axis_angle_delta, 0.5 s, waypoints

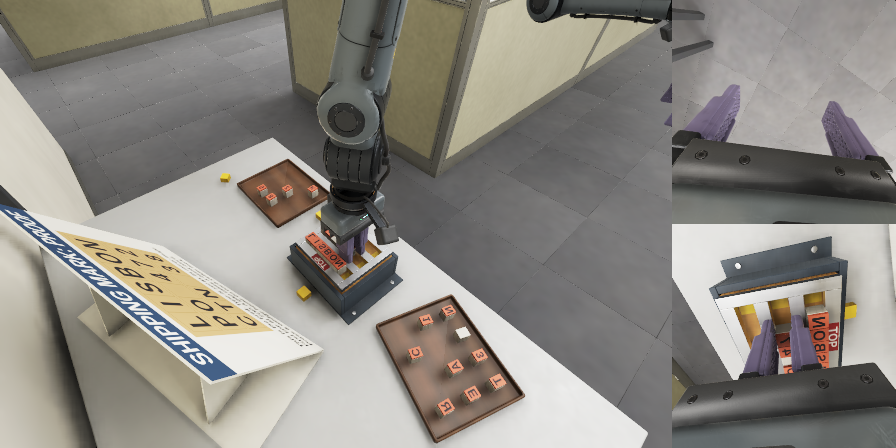R 94 -592 88, 0 0 -100, -34 -94 0, 19. L 532 -58 217, 0 0 -100, 0 100 0, 94. Camera 257 -915 561, -34 57 -74, 87 50 -2

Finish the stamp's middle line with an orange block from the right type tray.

right position: -0.8 0.5 2.4; gripper: 3.4
left position: 0.0 0.0 0.0
